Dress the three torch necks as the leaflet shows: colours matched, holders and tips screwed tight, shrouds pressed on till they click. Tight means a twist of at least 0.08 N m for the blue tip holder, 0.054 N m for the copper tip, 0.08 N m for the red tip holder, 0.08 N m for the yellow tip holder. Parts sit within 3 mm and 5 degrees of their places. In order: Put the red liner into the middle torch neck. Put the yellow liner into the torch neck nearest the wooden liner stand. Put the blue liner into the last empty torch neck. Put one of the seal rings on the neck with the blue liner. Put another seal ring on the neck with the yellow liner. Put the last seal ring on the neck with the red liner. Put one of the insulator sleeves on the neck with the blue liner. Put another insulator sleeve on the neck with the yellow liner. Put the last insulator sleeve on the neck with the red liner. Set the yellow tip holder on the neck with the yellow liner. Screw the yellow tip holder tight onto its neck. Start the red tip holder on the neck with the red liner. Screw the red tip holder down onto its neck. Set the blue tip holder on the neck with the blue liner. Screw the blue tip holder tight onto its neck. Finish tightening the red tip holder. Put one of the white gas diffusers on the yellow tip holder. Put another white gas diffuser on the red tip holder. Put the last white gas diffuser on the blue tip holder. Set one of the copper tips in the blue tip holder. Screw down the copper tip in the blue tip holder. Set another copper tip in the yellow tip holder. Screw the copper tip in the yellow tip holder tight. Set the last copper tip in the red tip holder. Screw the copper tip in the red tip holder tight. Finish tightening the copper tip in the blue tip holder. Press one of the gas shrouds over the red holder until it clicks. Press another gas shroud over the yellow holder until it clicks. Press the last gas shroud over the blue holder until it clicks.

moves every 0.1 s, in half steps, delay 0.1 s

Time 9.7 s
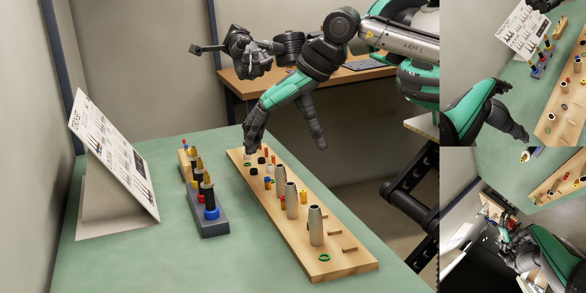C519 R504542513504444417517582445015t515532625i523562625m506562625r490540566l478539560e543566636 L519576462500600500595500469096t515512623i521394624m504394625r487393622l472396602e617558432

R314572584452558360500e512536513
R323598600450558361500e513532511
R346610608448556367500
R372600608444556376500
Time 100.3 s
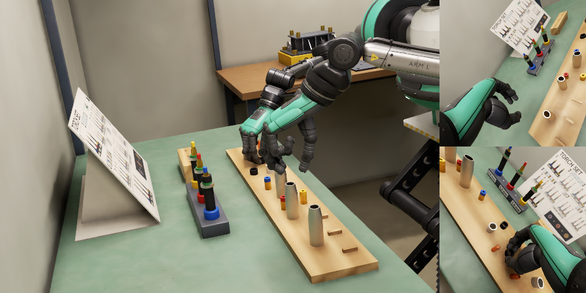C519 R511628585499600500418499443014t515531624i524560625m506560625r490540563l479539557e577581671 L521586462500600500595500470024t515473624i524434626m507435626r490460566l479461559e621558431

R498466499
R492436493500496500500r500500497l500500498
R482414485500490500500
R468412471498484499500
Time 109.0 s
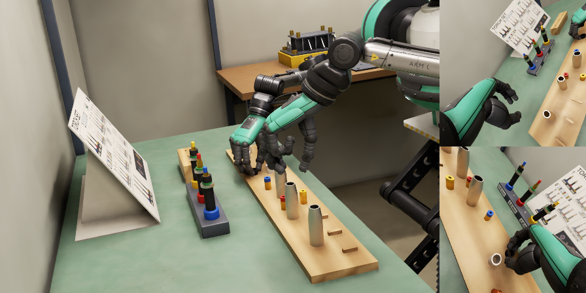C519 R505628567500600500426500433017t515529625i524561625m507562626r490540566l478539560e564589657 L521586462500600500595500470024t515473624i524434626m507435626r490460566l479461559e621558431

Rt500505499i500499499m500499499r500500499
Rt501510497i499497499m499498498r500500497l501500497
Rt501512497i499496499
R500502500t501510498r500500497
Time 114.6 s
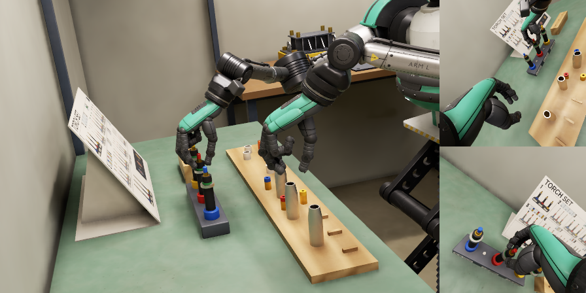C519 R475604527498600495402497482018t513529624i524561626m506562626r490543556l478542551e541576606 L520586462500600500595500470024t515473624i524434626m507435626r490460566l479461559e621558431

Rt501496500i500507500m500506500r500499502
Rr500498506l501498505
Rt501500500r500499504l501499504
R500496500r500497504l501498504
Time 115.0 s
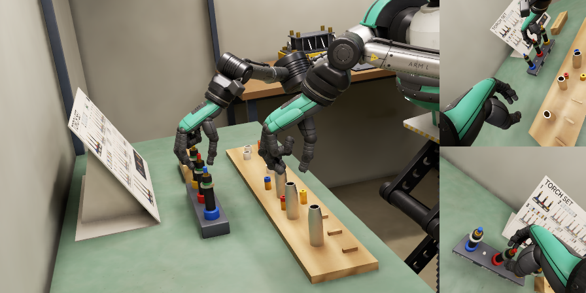C519 R475604527498600495402497482029t514524624i524568626m506569626r490542558l478540553e541576606 L520586462500600500595500470024t515473624i524434626m507435626r490460566l479461559e621558431

R500482500r500499505l501498503
R500466500
R502452501500498500500l500500502
R507448498500494500500t501503500i500497500m500497500l500501502
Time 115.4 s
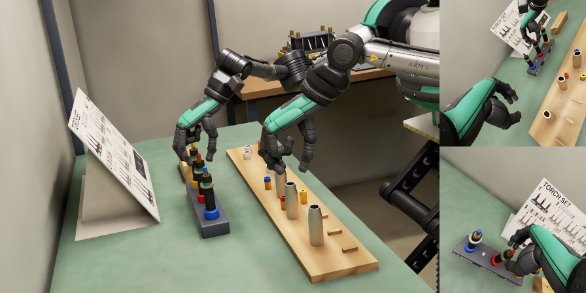C519 R475600527498600495402497482029t514524624i524569626m506569626r490540565l479538557e541575605 L520586462500600500595500470024t515473624i524434626m507435626r490460566l479461559e621558431

R521462495500482500500t501505499i500497499m500497499e496484511
R536482494503470499500t501502500i500497500r500500501
R550500493503464499500t500503499m500498499
R562510489502462501500t500506499i500497499m500497499r500500498l500501498
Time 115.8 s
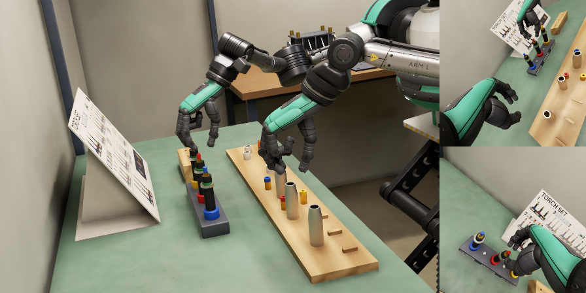C519 R478593526498600496405497470023t515528624i524566625m506566625r490540566l479539559e540572607 L520586462500600500595500470024t515473624i524434626m507435626r490460566l479461559e621558431

R566512489502460501500t500500501i500500499m500500501r499500500l500500501
R566514489501460498500t500498501i500501500m500501501r500500501l500500501
R566516489501462498500r500500501
R568518489503462499500
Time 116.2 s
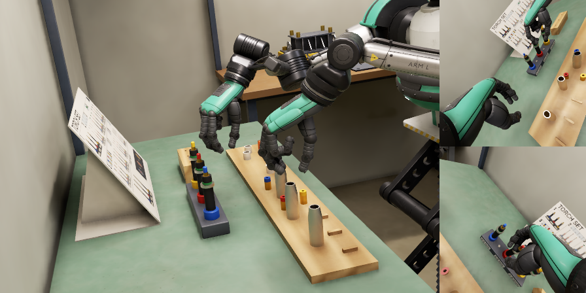C519 R492595523499600497417498445021t515529624i524565625m506565625r490540566l479539560e541577613 L520586462500600500595500470024t515473624i524434626m507435626r490460566l479461559e621558431

R569518488503462499500e506514519
R567518487500462500500e506512519
R566520489500462500500
R566522489503462499500
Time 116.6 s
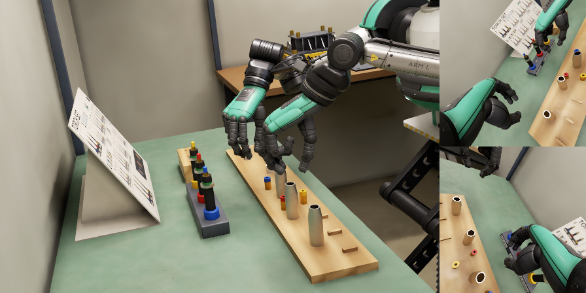C519 R506599521499600498435498424023t515528625i524566625m506566626r490540566l479539560e543580617 L520586462500600500595500470024t515473624i524434626m507435626r490460566l479461559e621558431

R568528489503462499500
R567536487503462499500
R564552488501464498500
R560564488501468498500
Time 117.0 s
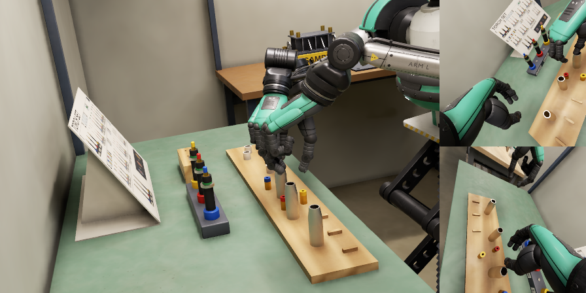C519 R520605518500600500458500409023t515528625i524566625m506566626r490540566l479539560e544584619 L520586462500600500595500470024t515473624i524434626m507435626r490460566l479461559e621558431

R548560492500480500500
R532544495500492500500
R515524499
R504508500
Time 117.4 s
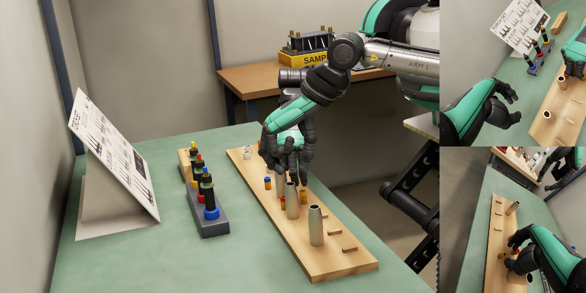C519 R530617517500600500473500404023t515528625i524566625m506566626r490540566l479539560e547590620 L520586462500600500595500470024t515473624i524434626m507435626r490460566l479461559e621558431

R500500500
hold
hold
R496512500t500503500m500499500
R494524500t500507499i500498500m500497499r500500499l500500499
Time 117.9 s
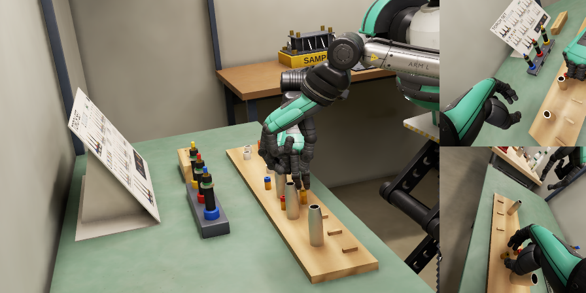C519 R531618516500600500473500404023t515528625i524566625m506566626r490540566l479539560e548591620 L520586462500600500595500470024t515473624i524434626m507435626r490460566l479461559e621558431

R496532500500498500500t500502500m500498500r500501500
R497530501t500503499m500498499r500501500
R499520502t501506498i499497499m500497499r500500499l501500499
R500508500t500504500i500495500m500496500r500499500l501500501
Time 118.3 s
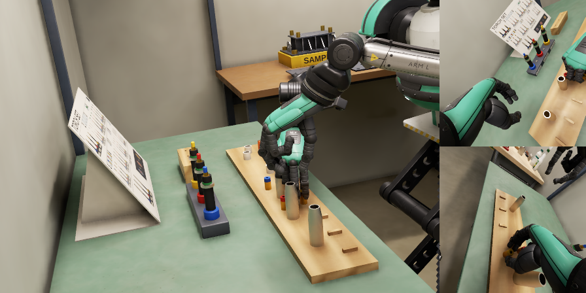C519 R530624517500600500474500403016t515532624i524564625m506563625r490541566l478539559e549593621 L520586462500600500595500470024t515473624i524434626m507435626r490460566l479461559e621558431

Rt500502501
R500502500t499495501i500502500m500497501r500500501l500500501
Rt500496500i500503500m500496500
Rm500495500
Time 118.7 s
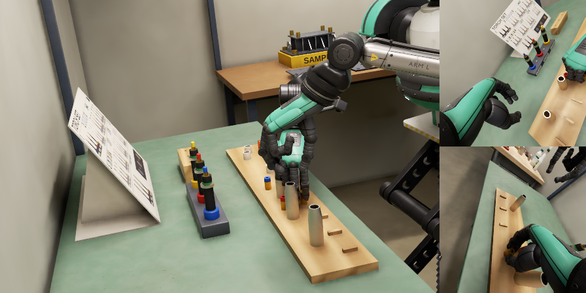C519 R530625516500600500474500403013t515533624i524562625m506559625r490540566l479539560e549593621 L520586462500600500595500470024t515473624i524434626m507435626r490460566l479461559e621558431

Rm500495500
R502498501m500495500
Rm500497500
Rt500505499i500497500m500499499r500500499l500500499
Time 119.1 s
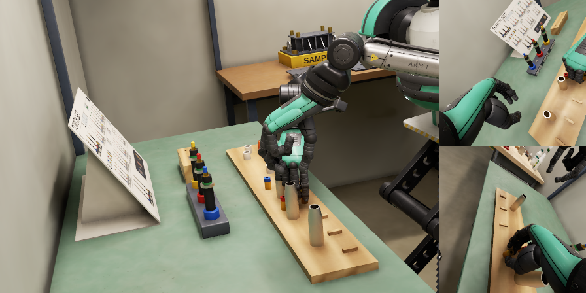C519 R530625517500600500474500403013t515531624i524564625m506554626r490540566l479539560e549593621 L520586462500600500595500470024t515473624i524434626m507435626r490460566l479461559e621558431

Rt500506499r500500497l500500497
Rm500499499
Ri500498499m500497498r500500497
Rt500503499m500498499r500500497l501501498
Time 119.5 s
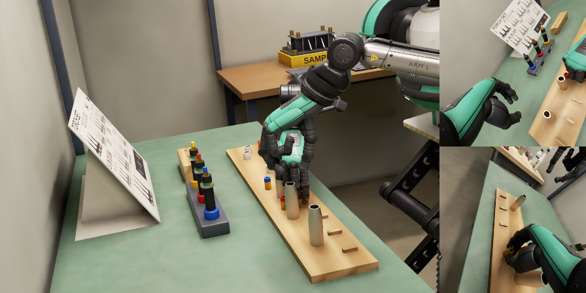C519 R530625517500600500474500403008t515535624i524562626m506553625r490540563l478539557e549593621 L520586462500600500595500470024t515473624i524434626m507435626r490460566l479461559e621558431

Rl501501498
Rt500504499i499498499r500501498l501501498
Rt501505499i499497499m500499500r500501498l500501498
Rt501506499m500498500r500501497l500500498
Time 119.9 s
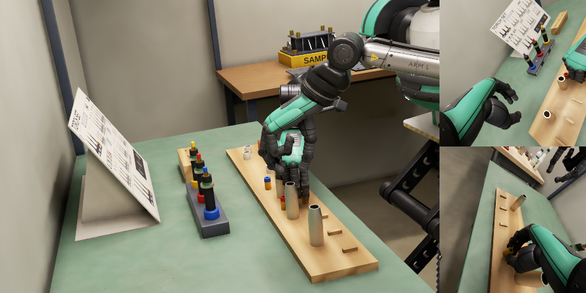C519 R530625517500600500474500403006t515536623i524561625m506552624r490541561l479540555e549593621 L520586462500600500595500470024t515473624i524434626m507435626r490460566l479461559e621558431

Rt501505499l500500498
R500496500i499496499r500501498l500501498
R500482500t501505498i499495499
R497462501r499501498l500501499
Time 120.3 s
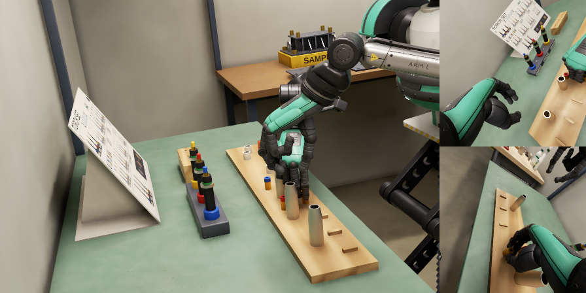C519 R530625517500600500474500403005t515536624i523562625m506551625r490542558l479541552e549593621 L520586462500600500595500470024t515473624i524434626m507435626r490460566l479461559e621558431

R492434505
R481412510500498500500
R465408519500494500500e476452502
R451418528500492500500
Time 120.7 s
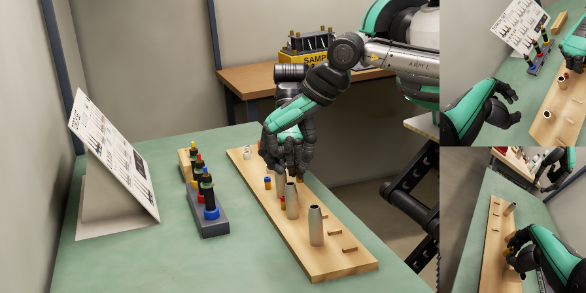C519 R527610518500600500475500403005t515536623i523561625m506551625r490542556l478542552e547589620 L520586462500600500595500470024t515473624i524434626m507435626r490460566l479461559e621558431

R435432537500490500500t501506499r500501500
R422444541500490500500
R412454546500490500500
R409462549500490500500t501507498i500495499m500498499l500500499
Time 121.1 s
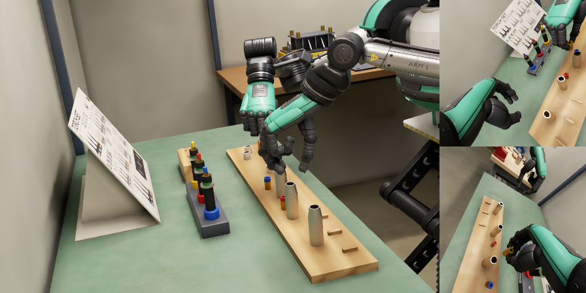C519 R513597526500600500482500402005t515536624i523561625m506551625r490543557l478542552e543580622 L520586462500600500595500470024t515473624i524434626m507435626r490460566l479461559e621558431

R406466550500488500500t501508497i499494498r500500499
R406468552500488500500t501509497m500497498
R406470552500490500500i499492498m500497499
R406474552501490503500
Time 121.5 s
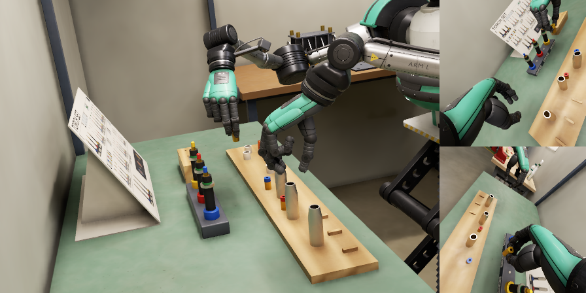C519 R493590537500600500490500401003t515537623i524562625m506550624r490543556l478542551e541574621 L520586462500600500595500470024t515473624i524434626m507435626r490460566l479461559e621558431

R409486549501490503500
R415498545499490502500
R433514535
R456524526
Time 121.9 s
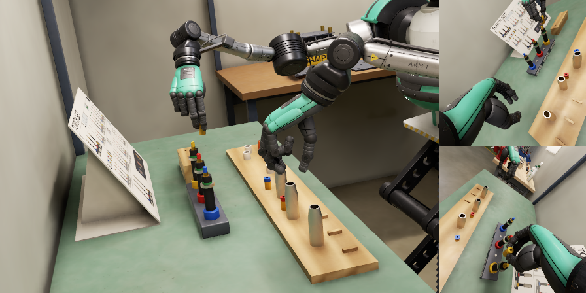C519 R474587547500600499497499400002t515537623i524561626m506548624r490543556l478542551e539565614 L520586462500600500595500470024t515473624i524434626m507435626r490460566l479461559e621558431

R477520515t502509497i498492497
R492508505502500501500t502508498m500501501
R498500499t502506499i498493498m500502501
hold
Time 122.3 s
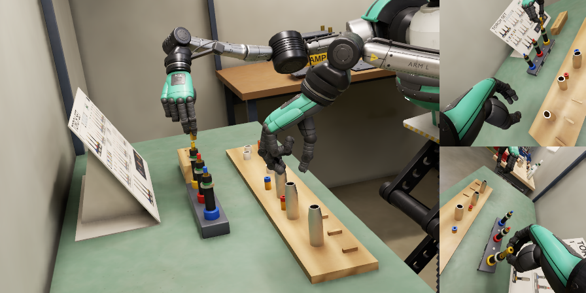C519 R470591549500600500497500400003t515537623i524561625m506549624r490543556l478542551e538563611 L520586462500600500595500470024t515473624i524434626m507435626r490460566l479461559e621558431

hold
hold
hold
R494502504491500495500
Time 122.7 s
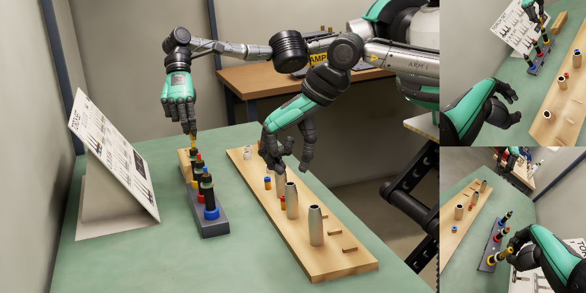C519 R470591549500600500497500400003t515537624i524561626m506549624r490543556l478542551e538563610 L520586462500600500595500470024t515473624i524434626m507435626r490460566l479461559e621558431

R490504505485500488500
R492504503
R497504501497500497500
R500508500
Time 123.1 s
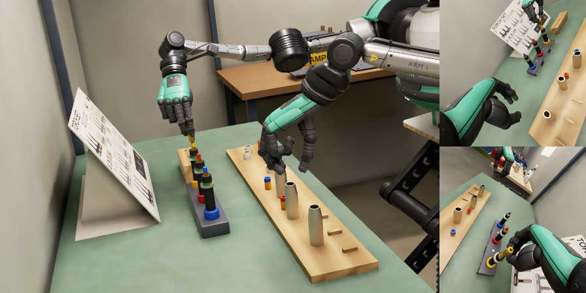C519 R468592550505600494497494400003t515537624i524561626m506549624r490543556l478542551e538561608 L520586462500600500595500470024t515473624i524434626m507435626r490460566l479461559e621558431

R500510500
R500512500
R500514500
R500510500
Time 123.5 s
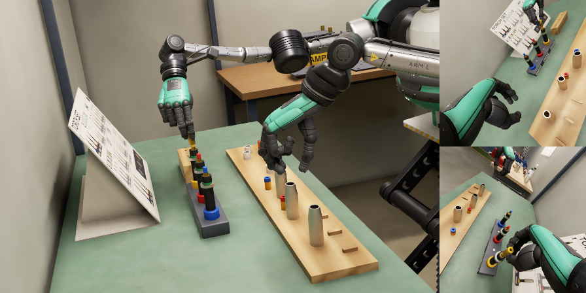C519 R468594550506600494497494400003t515537624i524561626m506549624r490543556l478542551e538562607 L520586462500600500595500470024t515473624i524434626m507435626r490460566l479461559e621558431

R500506500
R500504500t503507498m500501501
R498502499
hold
